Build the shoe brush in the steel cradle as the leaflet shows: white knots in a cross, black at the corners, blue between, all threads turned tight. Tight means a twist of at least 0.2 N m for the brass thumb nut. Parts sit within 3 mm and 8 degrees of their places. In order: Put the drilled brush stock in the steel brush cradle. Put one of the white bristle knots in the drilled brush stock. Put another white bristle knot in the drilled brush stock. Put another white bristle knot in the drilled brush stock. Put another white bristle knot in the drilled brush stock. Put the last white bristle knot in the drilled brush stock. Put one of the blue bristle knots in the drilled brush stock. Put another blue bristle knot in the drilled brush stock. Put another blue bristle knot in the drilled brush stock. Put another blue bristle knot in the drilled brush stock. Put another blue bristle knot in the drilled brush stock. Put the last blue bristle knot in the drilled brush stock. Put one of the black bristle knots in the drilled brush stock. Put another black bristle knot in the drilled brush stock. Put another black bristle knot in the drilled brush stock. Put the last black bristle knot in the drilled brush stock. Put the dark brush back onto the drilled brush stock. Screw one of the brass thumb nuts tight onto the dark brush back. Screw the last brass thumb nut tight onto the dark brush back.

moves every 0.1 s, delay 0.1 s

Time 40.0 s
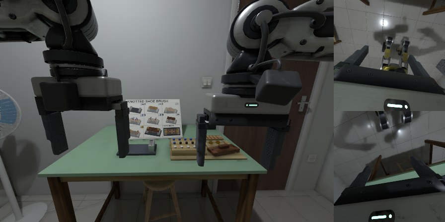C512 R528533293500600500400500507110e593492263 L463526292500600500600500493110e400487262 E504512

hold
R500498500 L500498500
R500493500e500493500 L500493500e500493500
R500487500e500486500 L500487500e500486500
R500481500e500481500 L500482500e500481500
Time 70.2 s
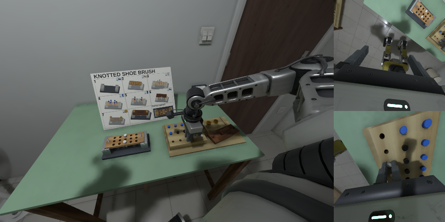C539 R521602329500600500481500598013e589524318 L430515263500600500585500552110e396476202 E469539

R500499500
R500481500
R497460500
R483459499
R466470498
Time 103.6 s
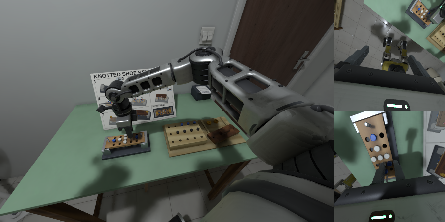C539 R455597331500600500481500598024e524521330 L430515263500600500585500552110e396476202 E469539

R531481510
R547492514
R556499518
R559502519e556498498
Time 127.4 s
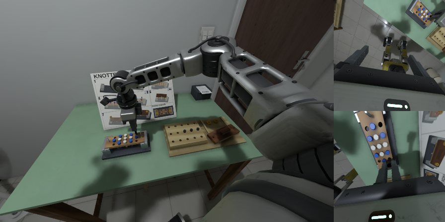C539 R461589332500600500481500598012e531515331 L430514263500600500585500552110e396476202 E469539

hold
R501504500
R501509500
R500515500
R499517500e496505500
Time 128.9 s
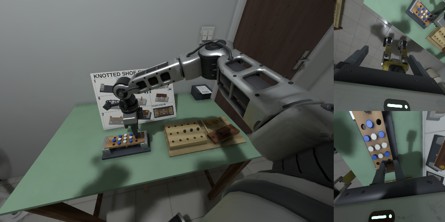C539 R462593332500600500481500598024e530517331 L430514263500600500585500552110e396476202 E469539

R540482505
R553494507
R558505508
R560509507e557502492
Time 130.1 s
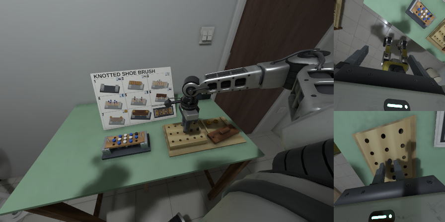C539 R519597340500600500481500598024e585521320 L430514263500600500585500552110e396476202 E469539

R500507500
hold
R500501500
hold
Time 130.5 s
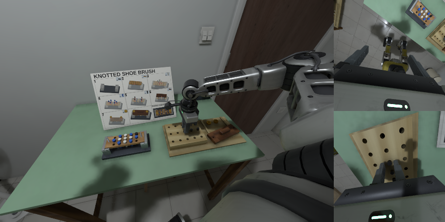C539 R519600340500600500481500598024e585522320 L430514263500600500585500552110e396476202 E469539

hold
R500506500
R500510500500500500475
R500508500
hold
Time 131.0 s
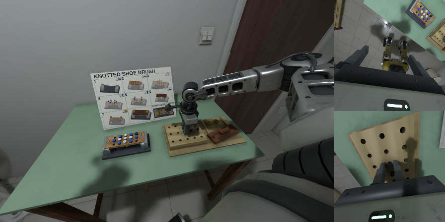C539 R519602340500600500481500598013e584522321 L430514263500600500585500552110e396476202 E469539

hold
R500497500
R500479500e503492497
R497460499e505486495
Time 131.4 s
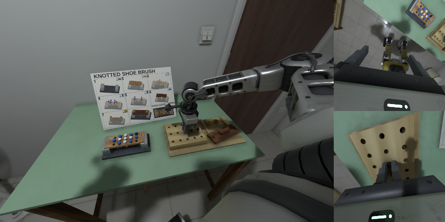C539 R519602340500600500481500598012e584522321 L430515263500600500585500552110e396476202 E469539

R482462494
R465474490
R451485487
R443492484
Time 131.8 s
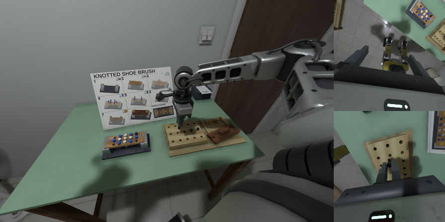C539 R511587338500600500481500598012e580516322 L430514263500600500585500552110e396476202 E469539

R440495482e443486517
R440495483
R441494483
R443496483
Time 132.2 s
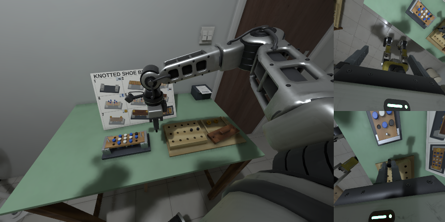C539 R486584330501600500481500598012e555510330 L430514263500600500585500552110e396476202 E469539

R452501486
R465506490
R482510495
R494513499
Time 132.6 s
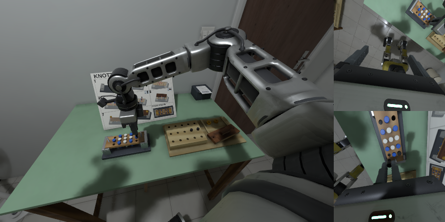C539 R465584324501600500481500598012e534511330 L430514263500600500585500552110e396476202 E469539

R500511501
R501507501
hold
R500501500
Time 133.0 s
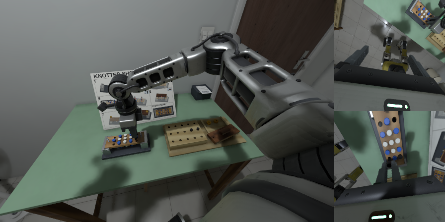C539 R463589324500600500481500598012e532513330 L430514263500600500585500552110e396476202 E469539

hold
hold
R500504500
R500509500e498501500
R500515500
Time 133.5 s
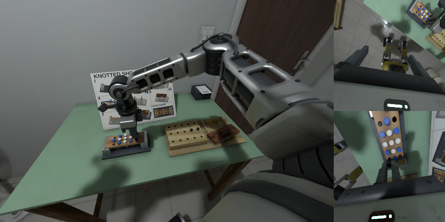C539 R463590324500600500481500598012e532514330 L430514263500600500585500552110e396476202 E469539

R500517500
R500513500
R500507500500500500512
hold
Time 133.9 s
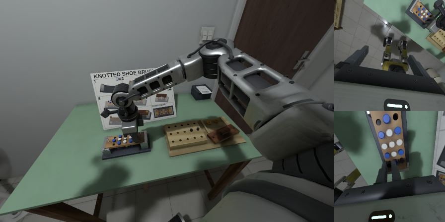C539 R463596324500600500481500598013e531516331 L430514263500600500585500552110e396476202 E469539

hold
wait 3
R502485501
R507472502
R522473506
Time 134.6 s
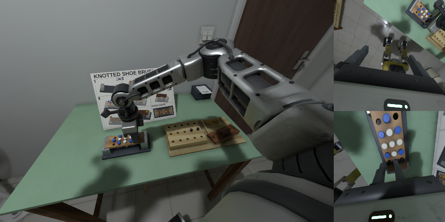C539 R463596323500600500481500598024e531515331 L430514263500600500585500552110e396476202 E469539

R538482510500500500500
R548494513
R552503514e551501497
R552507515e552502493
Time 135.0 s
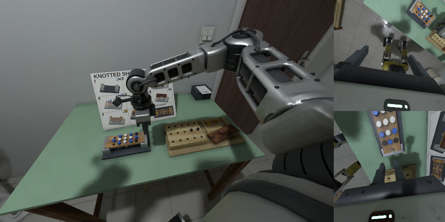C539 R475586327500600500481500598024e548512331 L430514263500600500585500552110e396476202 E469539

R552507514
R552507514
R552507515
R552507515
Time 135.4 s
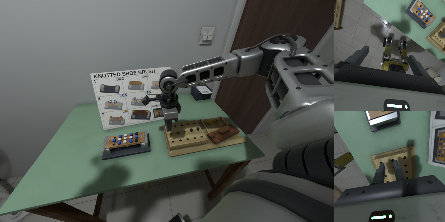C539 R501589334499600500481500598024e571515326 L430515263500600500585500552110e396476202 E469539

R550507514
R544511512
R534515509
R519515506
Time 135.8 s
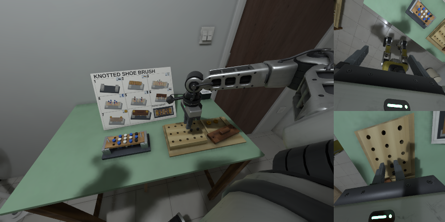C539 R521592340499600500481500598024e589521317 L430515263500600500585500552110e396476202 E469539

R506514502
R500511500
R499507500
hold
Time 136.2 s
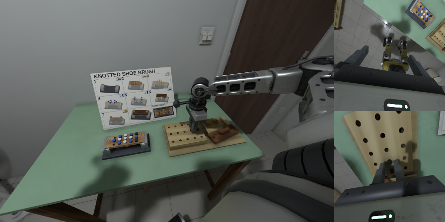C539 R528599342500600500481500598024e592524315 L430515263500600500585500552110e396476202 E469539

R500501500
hold
hold
R500505500
R500510500500500500475
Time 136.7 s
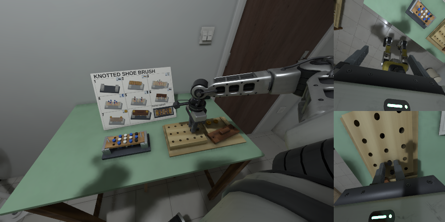C539 R528600342500600500481500598024e591524315 L430515263500600500585500552110e396476202 E469539

R500508500
hold
hold
R500500500
R500481500
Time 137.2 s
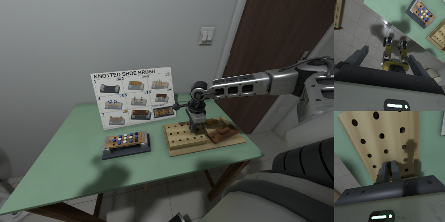C539 R528602342500600500481500598012e591524316 L430515263500600500585500552110e396476202 E469539

R497461500
R485459497
R470470495
R455483493
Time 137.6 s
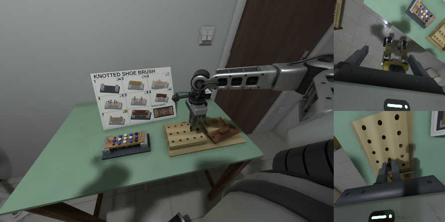C539 R526591342500600500481500598012e591522315 L430515263500600500585500552110e396476202 E469539

R446492492
R442495491e450485524
R442496491e446487520
R442496491e446489515
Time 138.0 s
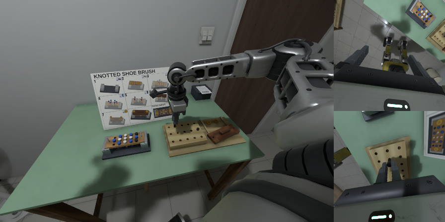C539 R503584338501600500481500598012e572515326 L430515263500600500585500552110e396476202 E469539

R442496491
R442495491
R442496491
R442496491
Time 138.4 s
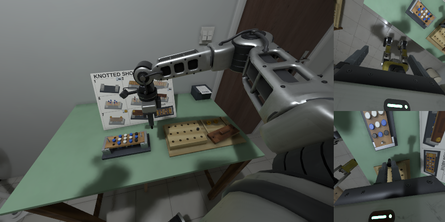C539 R477582334501600500481500598012e547512331 L430514263500600500585500552110e396476202 E469539

R443496491
R443496492
R446499492
R458507494
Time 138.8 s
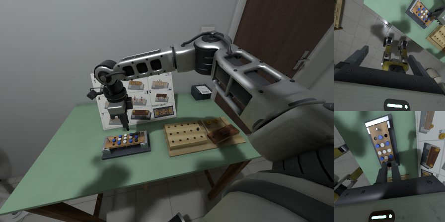C539 R451581329501600500481501598012e522513328 L430514263500600500585500552110e396476202 E469539

R472516497
R487518500
R496516501e495505498
R500511501
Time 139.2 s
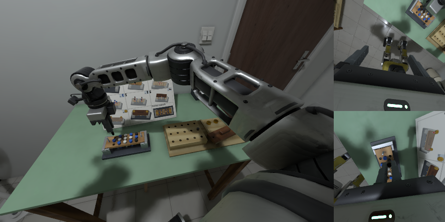C539 R438586327500600500481500598012e509518323 L430515263500600500585500552110e396476202 E469539

R500507500
hold
hold
hold
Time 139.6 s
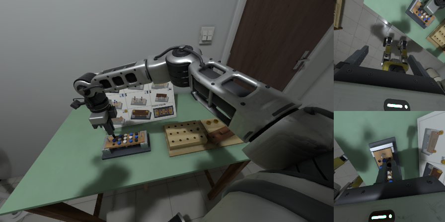C539 R438589327500600500481500598012e508519323 L430514263500600500585500552110e396476202 E469539

R501503501
R501508501
R500514500
R499518500
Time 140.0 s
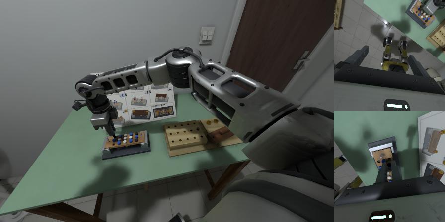C539 R438591327500600500481500598012e508520323 L430514263500600500585500552110e396476202 E469539

R500514500
R500507500500500500513
R500503500
hold
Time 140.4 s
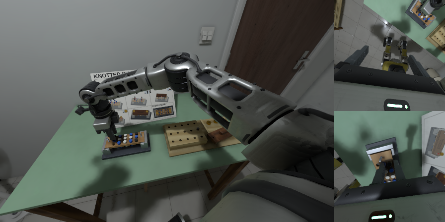C539 R438597327500600500481500598025e507523323 L430514263500600500585500552110e396476202 E469539

hold
hold
hold
R506488501
R515479502
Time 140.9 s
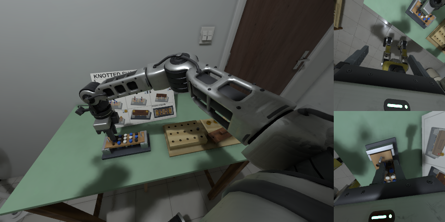C539 R438596327500600500481500598025e507523323 L430514263500600500585500552110e396476202 E469539

R531482505
R546491507
R554497509
R558500509
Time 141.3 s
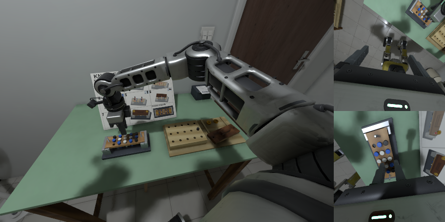C539 R451590330500600500481500598025e521517328 L430514263500600500585500552110e396476202 E469539

R559502510
R559502510e556496502
R559502509e556496497
R559502509
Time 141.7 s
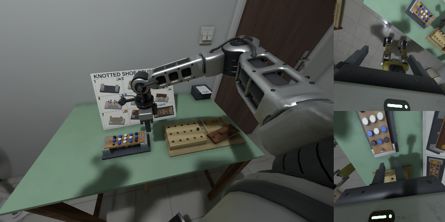C539 R479591334500600500481500598025e546515332 L430515263500600500585500552110e396476202 E469539

R559502509
R559502510
R558502510
R558502509
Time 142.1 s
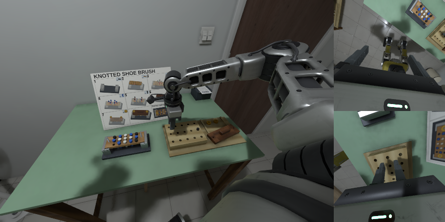C539 R505591339500600500481500598025e571517327 L430515263500600500585500552110e396476202 E469539

R558502509
R555503509
R545508507
R532513505
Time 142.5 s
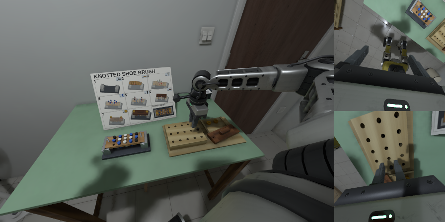C539 R530593343499600500481500598025e593523314 L430515263500600500585500552110e396476202 E469539

R517515503
R505514501
R500511500
R500507500
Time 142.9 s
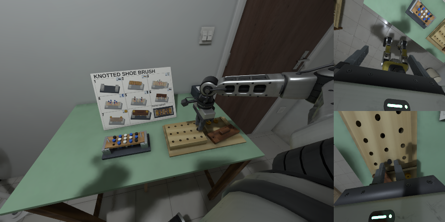C539 R536598344500600500481500598025e598526310 L430515263500600500585500552110e396476202 E469539

hold
hold
hold
R499506500
R499510500500500500475
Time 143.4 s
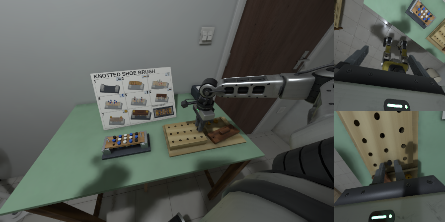C539 R536600343500600500481500598025e597527310 L430515263500600500585500552110e396476202 E469539

R500508500
hold
hold
R501498500
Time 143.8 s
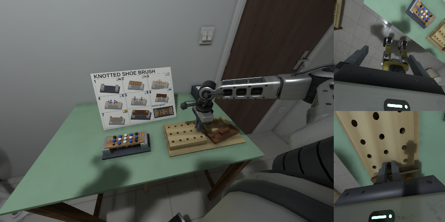C539 R536602344500600500481500598013e597527311 L430515263500600500585500552110e396476202 E469539

R501480500
R497460499
R483459495
R466471491500500500500e481483517
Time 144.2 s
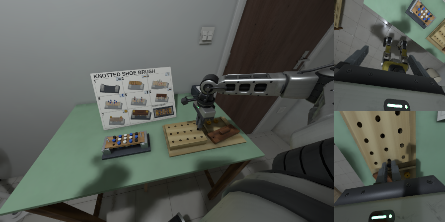C539 R536596344500600500481500598013e598526309 L430515263500600500585500552110e396476202 E469539

R451483488
R442491486
R438496484
R438496484
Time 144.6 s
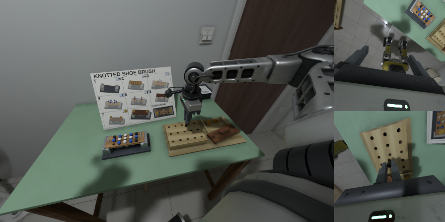C539 R516584338500600500481500598012e585518320 L430514263500600500585500552110e396476202 E469539

R438496484
R437496485e440487516
R437495485
R438495484
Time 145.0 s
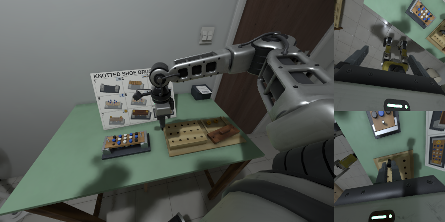C539 R489583331500600500481500598012e559512329 L430514263500600500585500552110e396476202 E469539

R439496484
R438496485
R438496485
R442498486
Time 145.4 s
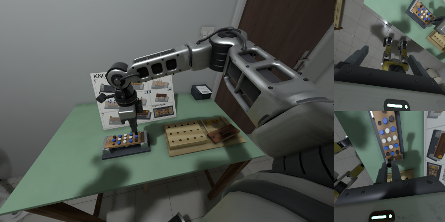C539 R461581324501600500481500598012e531511330 L430514263500600500585500552110e396476202 E469539

R455507489
R470517494
R485519498
R496516500
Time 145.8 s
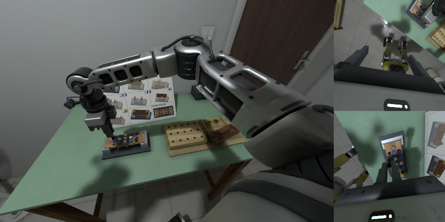C539 R441584319500600500481500598012e512515324 L430514263500600500585500552110e396476202 E469539

R500511501
R501507501
R500503501
hold
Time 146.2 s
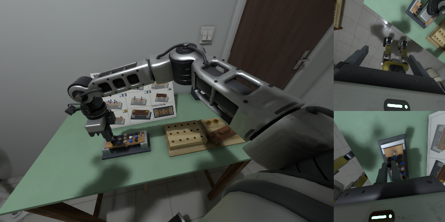C539 R440589318500600500481500598012e510518324 L430514263500600500585500552110e396476202 E469539

hold
hold
R500505500
R500510500e497501499
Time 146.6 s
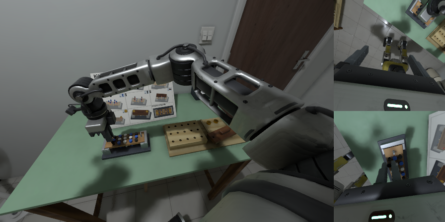C539 R440589319500600500481500598012e510518324 L430514263500600500585500552110e396476202 E469539

R500515500
R500516500
R500513500
R500507500500500500512
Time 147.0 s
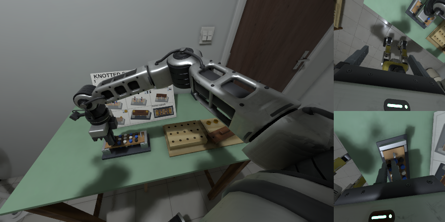C539 R440596319500600500481500598012e509520324 L430515263500600500585500552110e396476202 E469539

hold
hold
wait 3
R506487501500499500500
R514475502500498500500
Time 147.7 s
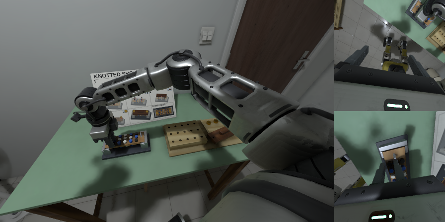C539 R440597319500600500481500598024e509521324 L430514263500600500585500552110e396476202 E469539

R529475505500498500500
R544481507500497500517
R555489509500497500500
R560495510500497499500
